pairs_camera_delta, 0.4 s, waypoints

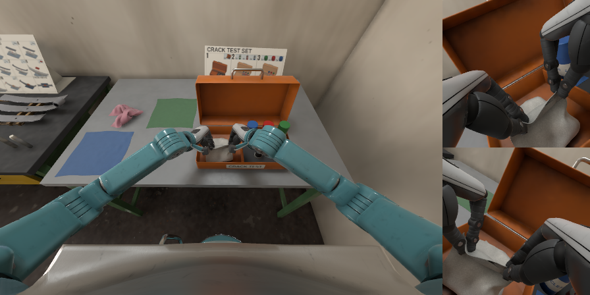R 39 -16 595, -32 47 82, -10 -88 47, 0, tips 14 39 126, 17 51 126, 5 49 127. L -39 -8 603, 38 48 79, -13 87 -47, 0, tips 11 -38 125, 20 -46 124, 4 -51 126. Base. Head 0 54. Camera 1399, 0 -58 -81

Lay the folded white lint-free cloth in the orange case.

R: position x=-3 y=-17 z=+48 rotation rx=-8.2 ry=-0.1 rz=-0.1 thumb thumb_x=+3 thumb_y=+26 thumb_z=-10 index index_x=+2 index_y=-15 index_z=-6 middle middle_x=+0 middle_y=-8 middle_z=-5 | L: position x=-4 y=-15 z=+43 rotation rx=-8.1 ry=-0.2 rz=+0.3 thumb thumb_x=+7 thumb_y=-25 thumb_z=-9 index index_x=-1 index_y=+12 index_z=-5 middle middle_x=+1 middle_y=+8 middle_z=-5 | base forward=+0 left=+0 turn_left=+0.0
